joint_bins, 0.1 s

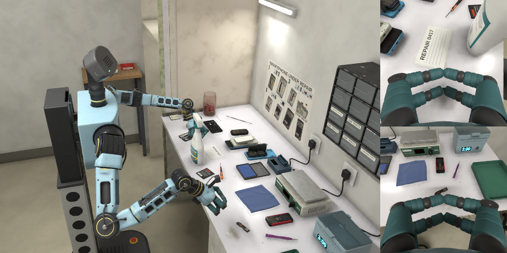R joints -19 36 25 132 35 -71 104, 469 -400 151, 75 -8 -66, -10 -100 0, 0, tips 19 -6 109, 19 7 109, -19 7 109, -19 -6 108. L joints 51 47 -58 66 -76 64 -162, 576 240 34, 19 -62 -77, -96 -29 0, 0, tips 19 7 108, 19 -7 108, -19 -8 109, -19 8 109. Torso joints 653. Base. Camera 60 -1332 1087, 24 83 -50, 96 -28 0

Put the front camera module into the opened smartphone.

128 128 128 128 128 128 128 0 128 128 128 128 128 128 128 128 128 128 128 128 128 138 129 143 122 117 155 0 128 128 128 128 128 128 128 128 128 128 128 128 128 128 128 128
